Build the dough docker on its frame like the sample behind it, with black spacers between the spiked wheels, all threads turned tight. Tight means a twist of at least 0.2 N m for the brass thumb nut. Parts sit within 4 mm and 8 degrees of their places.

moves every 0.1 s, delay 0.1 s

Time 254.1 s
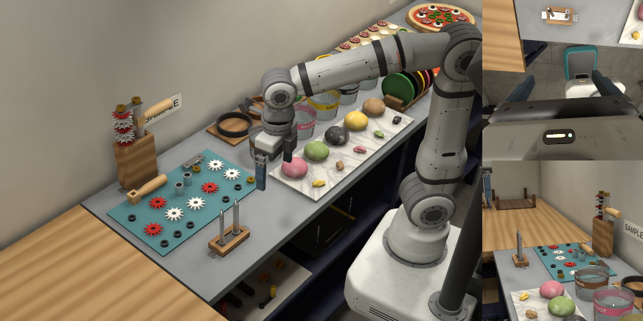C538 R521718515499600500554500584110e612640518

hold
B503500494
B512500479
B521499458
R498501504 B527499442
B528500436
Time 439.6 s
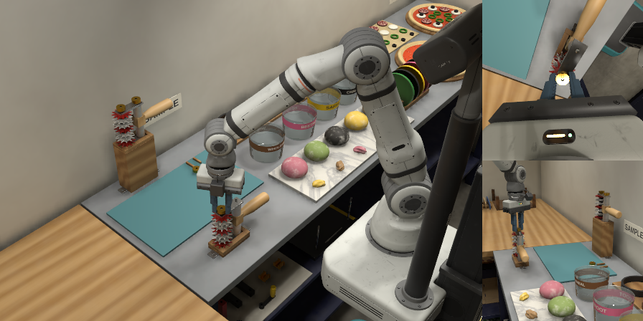C538 R489759527499600500598501481023e565648528

hold
hold
hold
R500489504
R498481509500498500500
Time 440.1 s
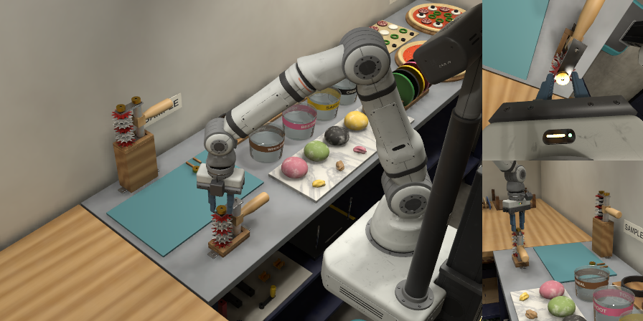C538 R489759527499600500598501479033e565648528

R495486521500492500500
R492500532500485500500
R488510540500481500500
R488514543500480500500
R488516544500480500500
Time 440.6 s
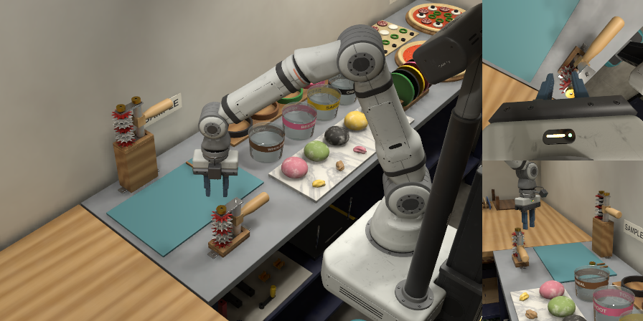C538 R485757542499600500600501500033e564648532

R488516545500480500500
R488516545500480500500
R488516545501480500500
R488516544501480500500
R488516544500480501500
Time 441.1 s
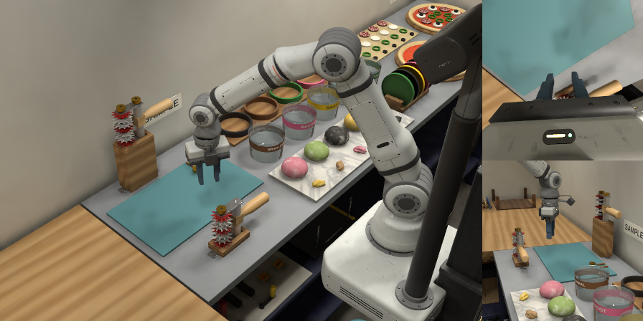C538 R478765564500600500594500535033e554655542

R488516545500480501500
R488516545500480500500
R488516545501480500500
R488516544501480500500
R488515544500480501500
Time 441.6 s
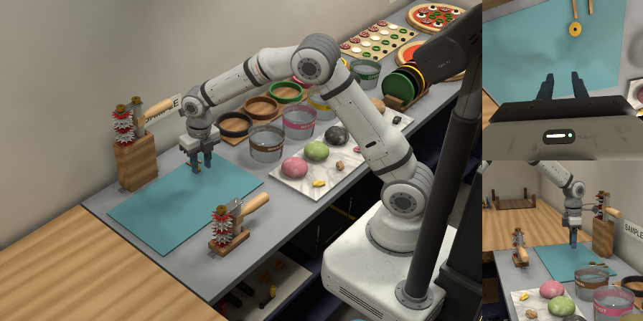C538 R471773587500600500576500566033e544664554

R489515542500481501500
R491513535500485500500
R494509525501489500500
R496504513501494500500
hold
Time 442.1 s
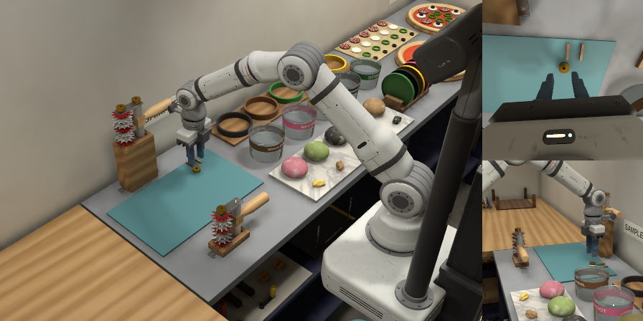C538 R467780605500600500555500583033e538675565

hold
hold
hold
R500507500
R500516500
R500522499
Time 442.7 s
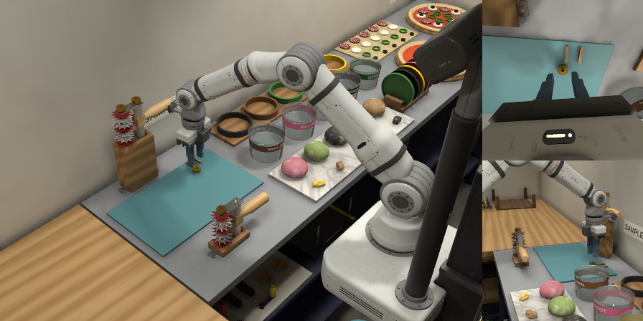C538 R466780605500600500555500584033e537676566

R500521500
R500516500
R500511500
hold
hold
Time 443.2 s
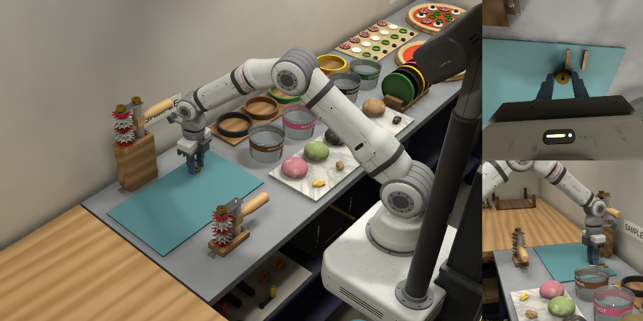C538 R466790605500600500555500584033e534681567

R501499500
R501500500500500501482
hold
hold
hold
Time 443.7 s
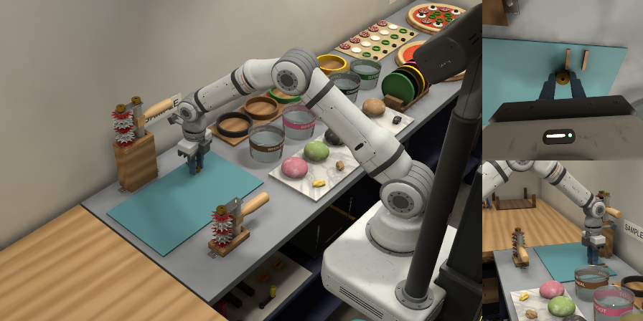C538 R466790605499600500555500584024e535680567

hold
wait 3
R501489498
R502478495500499500500
R506472487500493500500
R510474478500486500500
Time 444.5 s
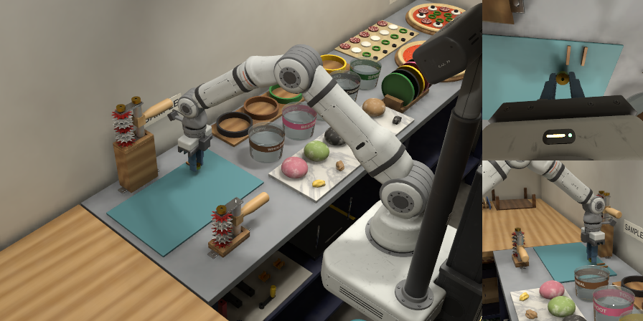C538 R467785604499600500554500584023e536678566

R512478472500482499500
R514481469500481499500
R515483468499481500500
R515483468499481500500
R514483468500481500500
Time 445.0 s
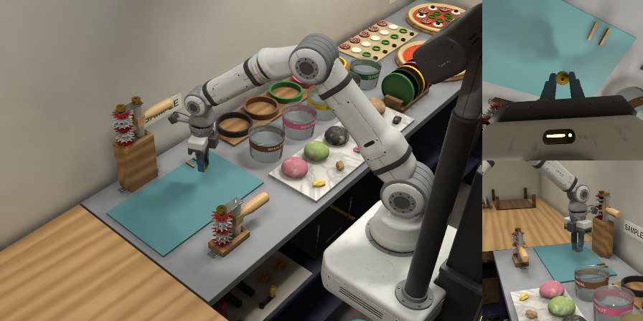C538 R474775589499600500525500597024e544666557

R514483468500480500500
R514483468500480500500
R515483468499481500500
R515484468500481500500
R514483468500481500500
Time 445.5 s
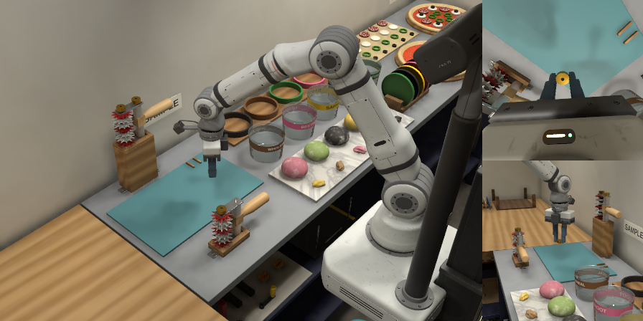C538 R481766573499600500490500600023e553656547

R514483468500481499500
R514483468499481499500
R515484468499480500500
R515483468500480500500
R515483468500481500500
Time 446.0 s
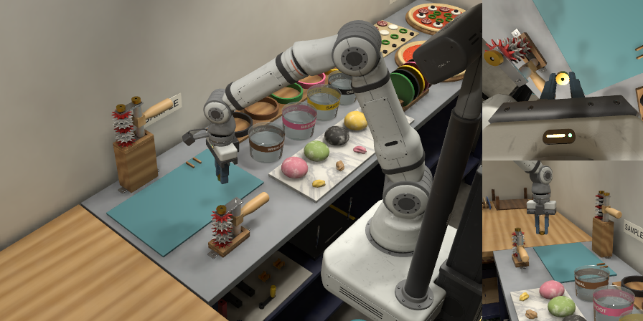C538 R488759558500600500460500592023e564649539

R514484468500481500500
R514484469499481500500
R513484470499482500500
R511487476500485500500
R508491482500489500500
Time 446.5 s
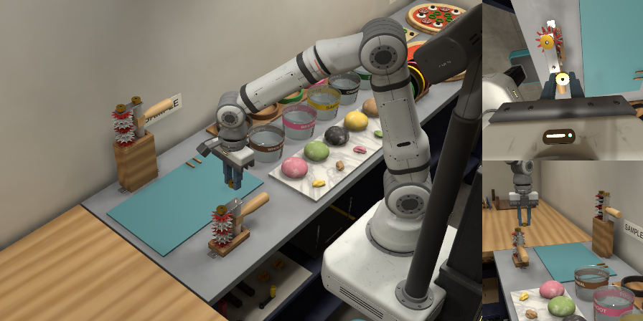C538 R496750541499600500430500571023e575644532

R504495491500494499500
R501498497
hold
R500500500
R501501500
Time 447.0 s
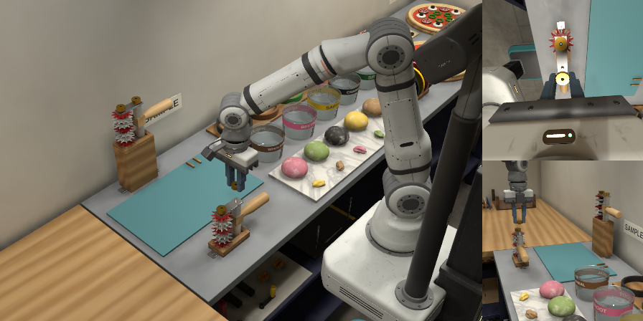C538 R498748538500600500425500566023e578643530

R501508500
R501515500
R500518500
R500515500
R500510500
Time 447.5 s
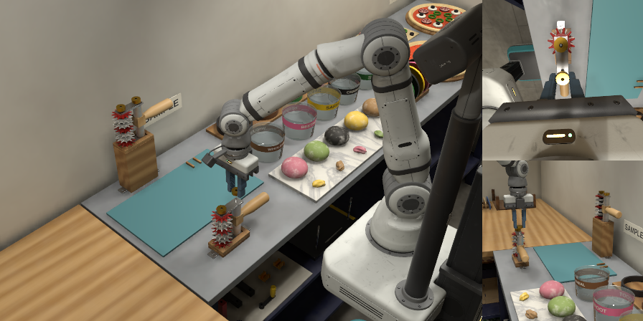C538 R498754537500600500425500566023e576644530

R500506500
R500505500
R500505500
R500505500
R500506500
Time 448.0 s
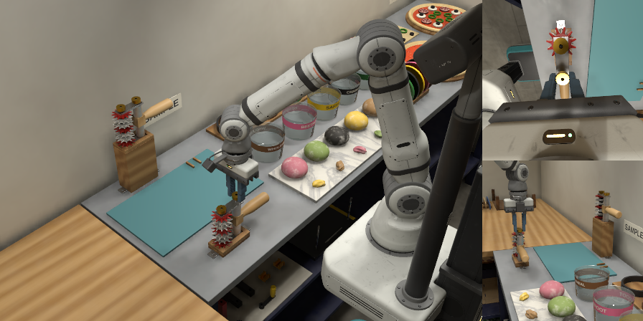C538 R498757537500600500425500566024e574645531

hold
hold
R500501500
R500498500500500500500
R500497500
hold
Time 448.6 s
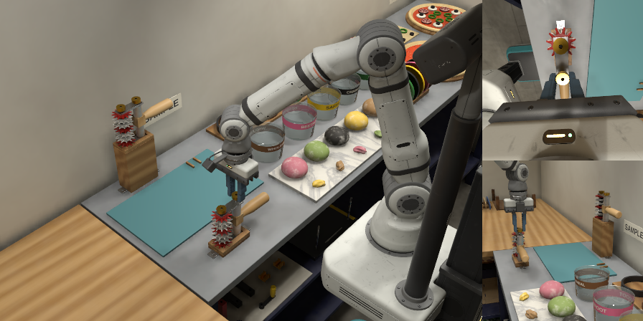C538 R498756538500600500425500566023e574645531

hold
hold
hold
R499501500
R499502500
R499504500
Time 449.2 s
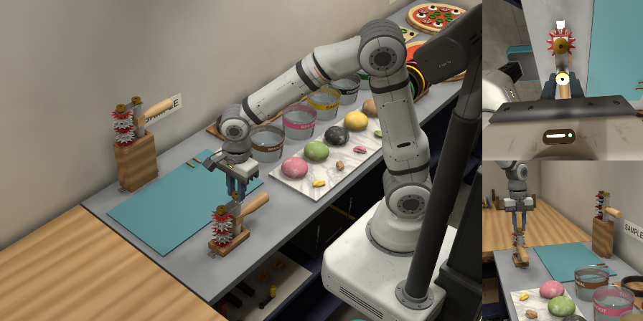C538 R498756537500600500425500566023e574645531

R500505500
R500505500
R500503500
hold
hold
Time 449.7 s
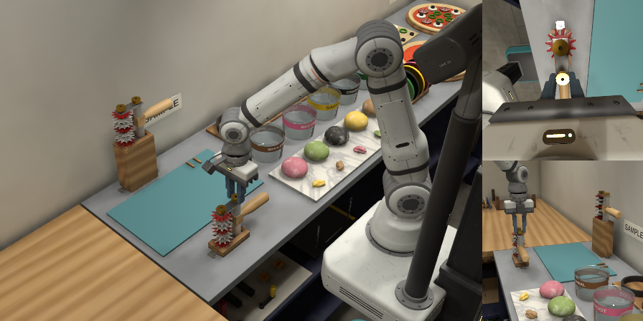C538 R498758537500600500425500566023e573645531

hold
R500500500500521500500
R500500500500543500500
R500500500500554499500
R500500500500555499500
R500500500500555500500
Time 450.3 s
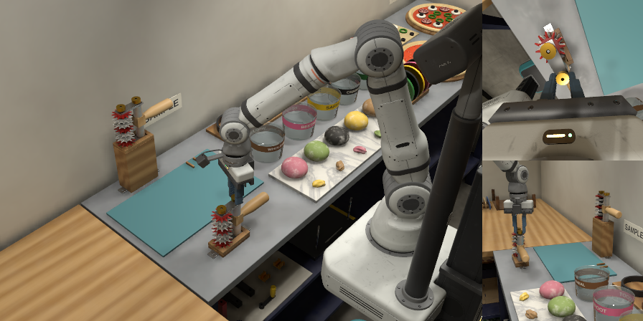C538 R498758537500600500463500593023e573645531

R501500500500555500500
R501500500500555500500
R500500500500555500500
R500500500500555500500
R500500500500554500500
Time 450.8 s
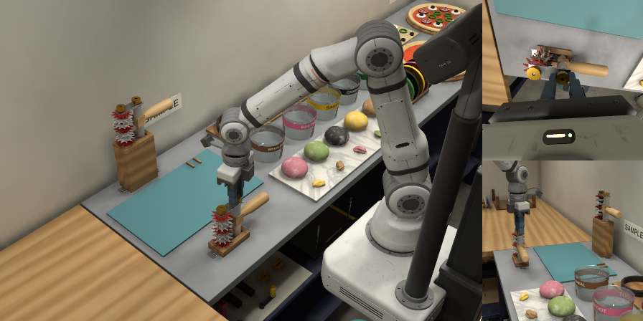C538 R498758537500600500555500583023e573645531

R500500500500555500500
R500500500500555500500
R500500500500555500500
R500500500500555500500
R500500500500555500500
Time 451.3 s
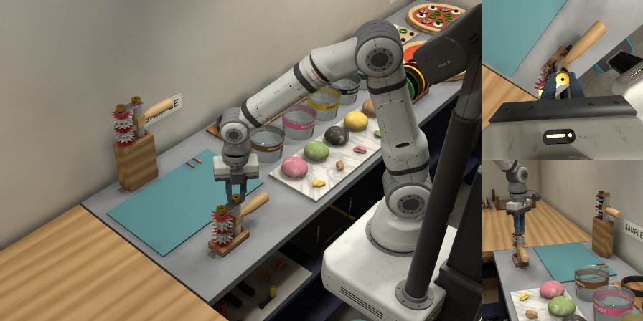C538 R498758537500600500600500502023e573645531

R500500500500555500500
R500500500500555500500
R500500500500555500500
R500500500500555500500
R500500500500551499500
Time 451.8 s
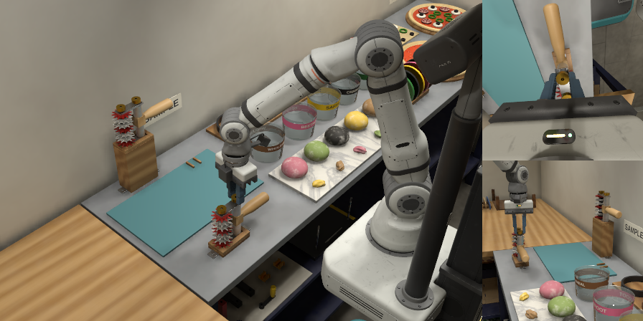C538 R498759537499600500566500425023e573645531

R500500500500533500500
R500500500500513500500
hold
hold
R500500500500478500510
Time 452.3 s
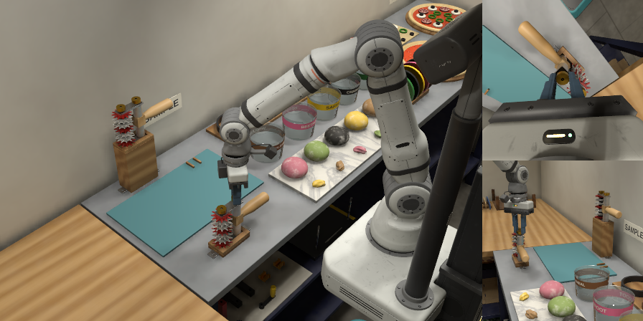C538 R498759537500600500514500401023e573645531

R500499500500454500500
R500499500500442500500
R500499500499441500500
R500499500499441500500
R500500500500441500500
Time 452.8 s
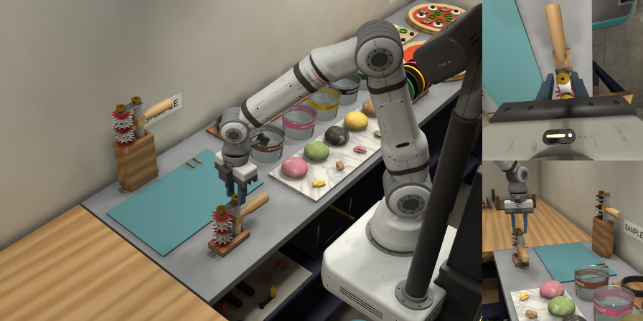C538 R498758537500600500568500426033e573645531

R500500500500441501500
R500500500500441500500
R500500500500441500500
R500500500500441500500
R500500500499441500500
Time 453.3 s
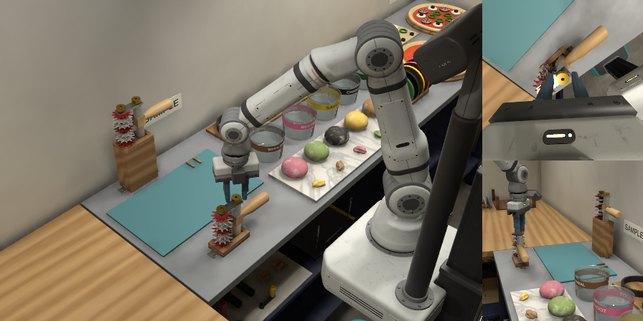C538 R498758537500600500595500531033e573645531

R500499500499441500500
R500500500500441500500
R500500500500441501500
R501500500500441500500
R500499500500441500500
